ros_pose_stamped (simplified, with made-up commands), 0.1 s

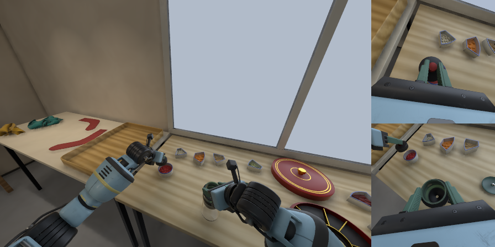R 540 -10 156, 61 43 -67, 57 -82 -1, 58. L 704 277 113, 72 -8 -69, -12 -99 0, 20. Base. Camera 211 21 580, 88 20 -44, 22 -97 0
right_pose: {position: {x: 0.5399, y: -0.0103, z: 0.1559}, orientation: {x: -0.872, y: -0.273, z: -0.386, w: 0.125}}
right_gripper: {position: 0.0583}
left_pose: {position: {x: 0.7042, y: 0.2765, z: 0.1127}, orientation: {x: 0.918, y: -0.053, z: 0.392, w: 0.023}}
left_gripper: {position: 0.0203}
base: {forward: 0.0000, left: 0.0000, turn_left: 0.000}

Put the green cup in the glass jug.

right_pose: {position: {x: 0.5409, y: -0.0100, z: 0.1549}, orientation: {x: -0.872, y: -0.273, z: -0.386, w: 0.125}}
right_gripper: {position: 0.0743}
left_pose: {position: {x: 0.7043, y: 0.2765, z: 0.1126}, orientation: {x: 0.918, y: -0.053, z: 0.392, w: 0.023}}
left_gripper: {position: 0.0000}
base: {forward: 0.0002, left: -0.0001, turn_left: 0.000}
